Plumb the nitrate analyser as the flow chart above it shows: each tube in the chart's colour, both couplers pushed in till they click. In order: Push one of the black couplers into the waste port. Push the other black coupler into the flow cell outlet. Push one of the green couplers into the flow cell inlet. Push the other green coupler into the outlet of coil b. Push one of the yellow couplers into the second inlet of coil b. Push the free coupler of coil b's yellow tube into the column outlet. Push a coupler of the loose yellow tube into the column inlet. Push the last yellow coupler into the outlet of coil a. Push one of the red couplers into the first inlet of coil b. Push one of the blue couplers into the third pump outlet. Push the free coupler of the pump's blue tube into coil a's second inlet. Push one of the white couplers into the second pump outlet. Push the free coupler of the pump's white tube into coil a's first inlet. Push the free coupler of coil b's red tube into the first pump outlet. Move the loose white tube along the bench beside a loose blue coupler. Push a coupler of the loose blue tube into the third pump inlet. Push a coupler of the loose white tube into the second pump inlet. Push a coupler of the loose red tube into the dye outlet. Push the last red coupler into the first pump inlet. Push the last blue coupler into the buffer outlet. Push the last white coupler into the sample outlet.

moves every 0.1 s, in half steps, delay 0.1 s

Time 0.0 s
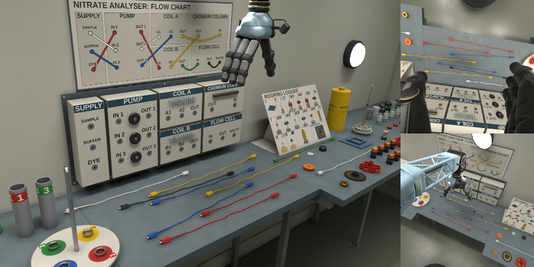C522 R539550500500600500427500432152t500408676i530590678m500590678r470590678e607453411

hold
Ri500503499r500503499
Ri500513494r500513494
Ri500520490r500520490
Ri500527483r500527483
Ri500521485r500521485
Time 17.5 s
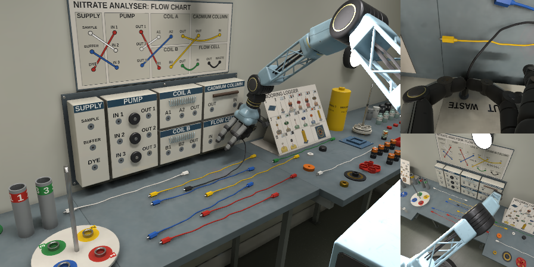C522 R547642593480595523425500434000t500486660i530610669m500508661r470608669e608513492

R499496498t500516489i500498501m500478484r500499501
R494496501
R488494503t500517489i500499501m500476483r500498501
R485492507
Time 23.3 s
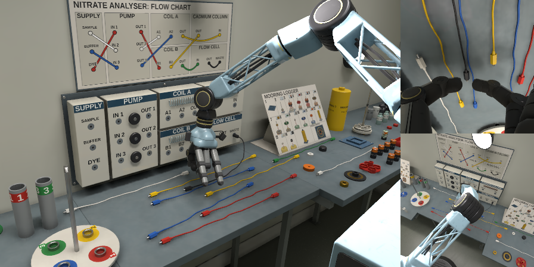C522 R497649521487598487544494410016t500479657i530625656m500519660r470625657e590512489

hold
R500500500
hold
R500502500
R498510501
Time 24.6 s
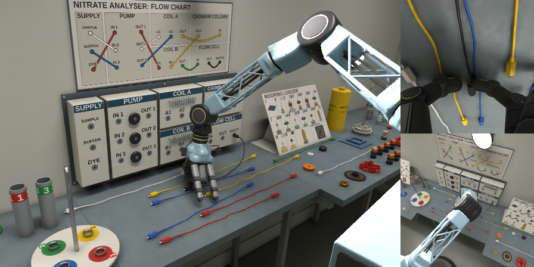C522 R495663523487598488543494410016t500479657i530625656m500519660r470625657e585523492

hold
R499500498
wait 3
Rm500500501
R500504500
R500506500
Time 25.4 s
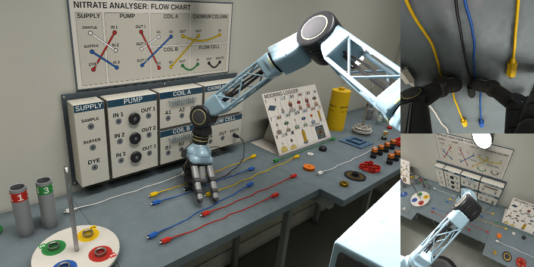C522 R495664522487598488543495410016t500479658i530625656m500518660r470625657e585523492

R500500500
hold
R498500501m500501501
hold
hold
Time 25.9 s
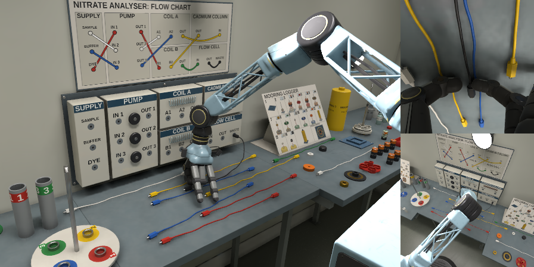C522 R495663523487598488543495410016t500479658i530625656m500519660r470625657e585523492

hold
Rm500500501
R501500502t500504500m500496500
R503500501t500505500m500495500
Rm500495500
Rt500504500m500495500
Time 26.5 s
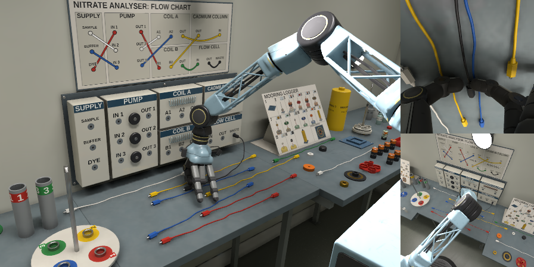C522 R495663523487598488543495410008t500483658i530625656m500515660r470625657e585522492

Rt500503500m500495500
R501500502t500503500m500495500
R501494502t500504500m500495500
R500482500t500504500m500495500
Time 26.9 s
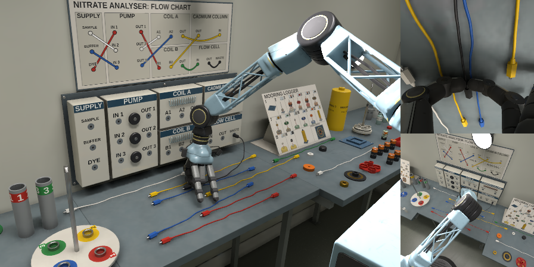C522 R495663523487598488543495410000t500486658i530625656m500509660r470625657e586522492

R500468500t500504500m500498500
R500458500t500504497i500498502m500492495r500499501
R502462499t500513491i500493506m500478485r500496503
R500472500t500520485i500493506m500468474r500493506
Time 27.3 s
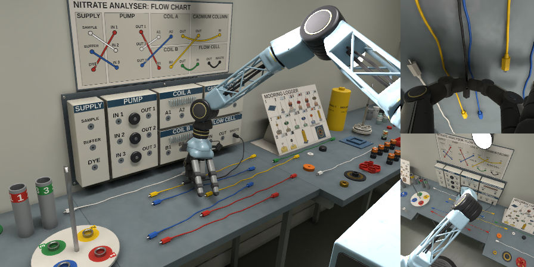C522 R495656523487598488543495410000t500488658i530623659m500508660r470623658e587517491

R500486500t500522483i500492506m500466471r500493506
Ri500492506r500492506
Ri500492506m500466471r500492506
Ri500492505r500492506
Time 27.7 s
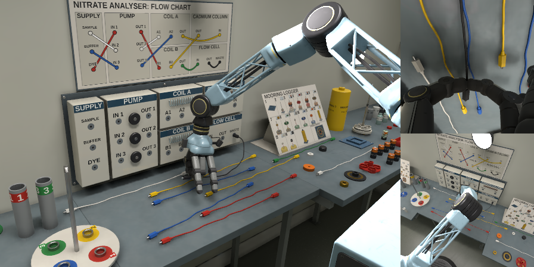C522 R495654523487598488543495410000t500488658i530613666m500508660r470613666e588516490

Ri500492505r500492505
Rt500521484i500492505m500467472
R504494505t500519486i500492505m500469476r500497502
R510484513500502500500t500517488i500493504m500472479r500496502
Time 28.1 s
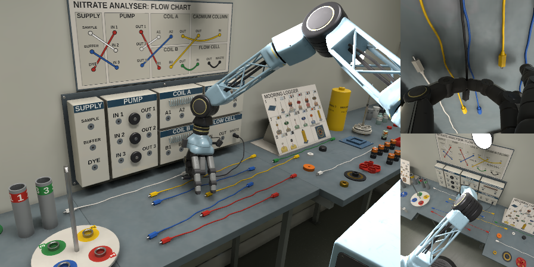C522 R496654523487598488543495410000t500488658i530603672m500508660r470606671e588516490

R524472533500512500500t500516489i500497501m500474481r500498501
R538464553501528497500r500500499
R552458570502546495500t500517488i500501499m500473480r500499500
R558456579504564494500m500472479r500498501
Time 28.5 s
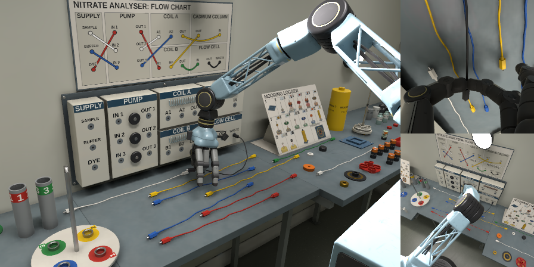C522 R502647533487599491526495403000t500488658i530600674m500508660r470604672e592512489

R563460583506574495500t500518488r500497501
R560464582506580495500t500518487m500471478r500498501
R563470583505580497500t500519487m500470477r500498501
R565476584504580500500i500499500
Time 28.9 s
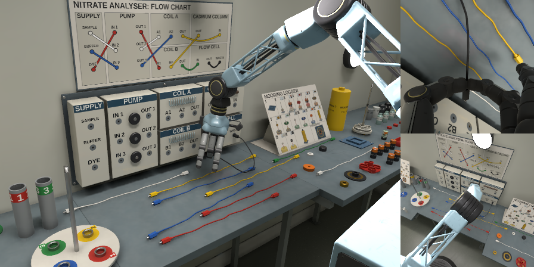C522 R515640550488599502471498404000t500488658i530600673m500508660r470601673e592504485

R571488586506578504500t500520486i500499501m500469476
R573500585506574504500i500499501m500469475r500499501
R570512580506558504500t500520485i500499501m500468474r500498501
R567520573505538502500t500521485i500498501
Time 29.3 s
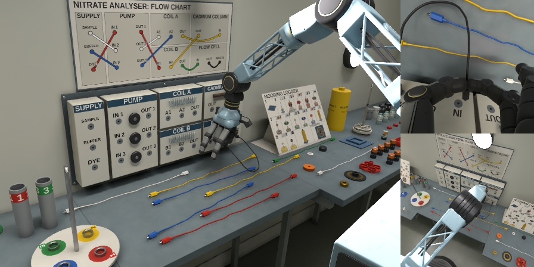C522 R529639568488599511428499431000t500488658i530599674m500508661r470599674e594503485

R555522556503518501500m500467473r500498501
R538520540502506499500t500522484i500498501m500466472
R521512521i500498501r500498501
Rt500522483i500498501m500465471
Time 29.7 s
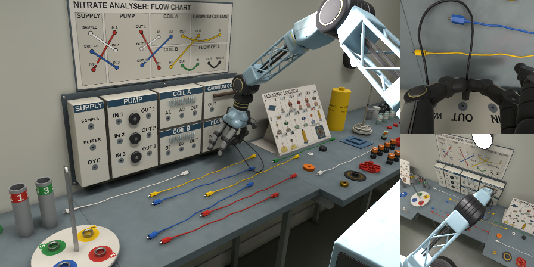C522 R538643577489599513422500437000t500488658i530597675m500508661r470597675e596508488

Rt500523483i500498501m500465470r500498501
hold
hold
R496496506i500499500r500499500
R490490516
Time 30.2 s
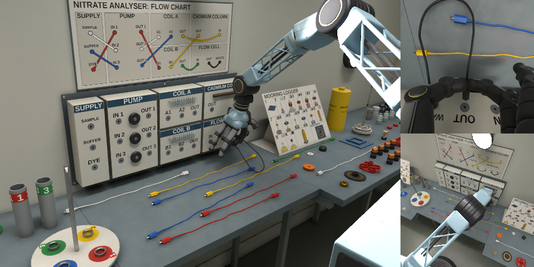C522 R538643577489599513422500437000t500489658i530596676m500508661r470596676e596508488

R487492519i500499500
R488500517
R492506512
R493508510
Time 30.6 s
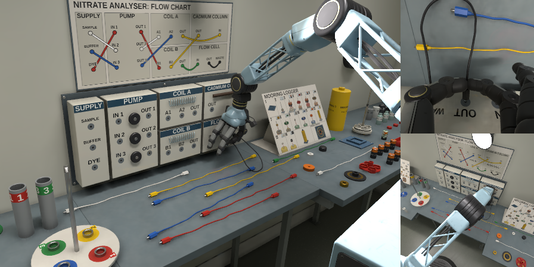C522 R535642581489599513422500437000t500489658i530594676m500508661r470595676e594512490

R494506507
R494504507
R494502507t500521484m500466472
R494500507t500519486i500502499m500469476r500501500
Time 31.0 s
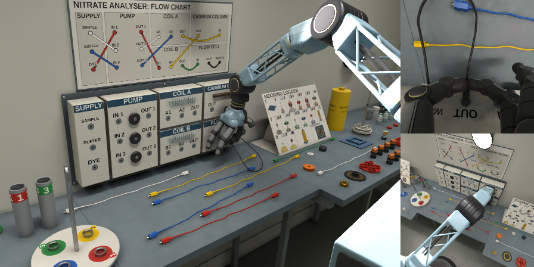C522 R534644582489599513422500437000t500489658i530594676m500508661r470595676e594514490

R494492507508498507500t500518488i500503499m500471479r500503499
R494480505519494518500t500516489i500505498m500474482r500504498
R492476506521494517500t500514491i500506497m500477485r500505497
R487482510513496509500t500515490i500506497m500476484r500506497
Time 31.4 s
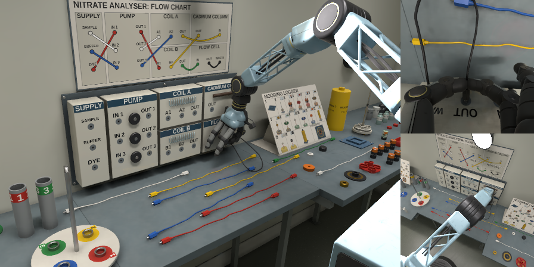C522 R534643583482596520424500435000t500488659i530598675m500508661r470598675e599509489

R480492514i500505497m500476483r500505497
R482494517t500516489m500475482
R480490518
R476492520m500474481
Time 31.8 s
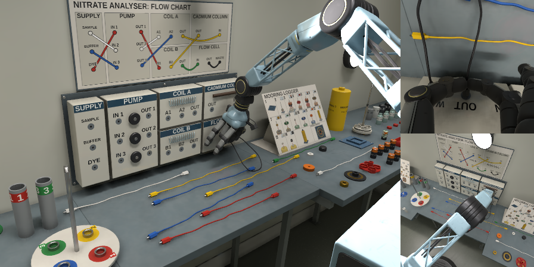C522 R534641584480595523424500435000t500488659i530604672m500508661r470603672e599509489

R479492521t500517488m500473480
R479490525
R477490526t500518487i500499501m500472479r500499501
hold
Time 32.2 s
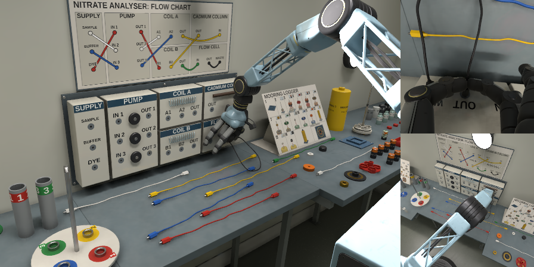C522 R533642584481596522424500435000t500488659i530604671m500508661r470604671e598510489

R482490519i500498501m500470478r500498501
R493492508
R497492503t500519486i500498501m500469477r500498501
hold
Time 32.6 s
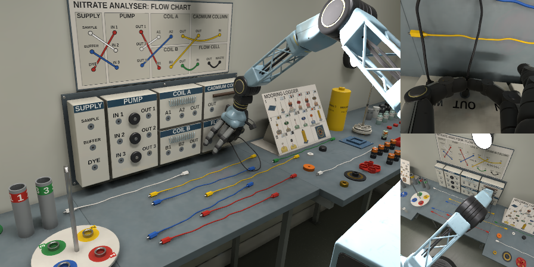C522 R533642584480595523424500435000t500488659i530602673m500508661r470602673e598508489

Rt500520485i500498501m500468475
Rt500521484m500468474r500498501
R500500500500500500500
Rt500522484i500498501m500467473r500498501
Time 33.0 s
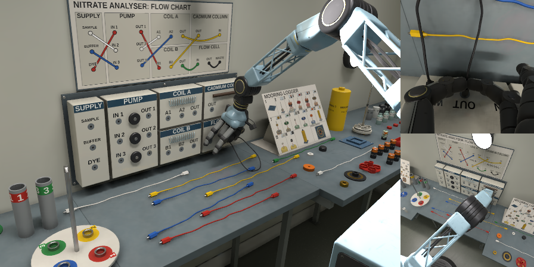C522 R533642584480595523424500435000t500488659i530600673m500508661r470600673e598508489

hold
Rt500522483i500498501m500466471r500498501
Ri500498501m500465471r500498501
R500500500t500523482i500498501m500465470r500498501
Ri500498501m500464469r500498501
Ri500498501r500498501
Ri500498501r500498501
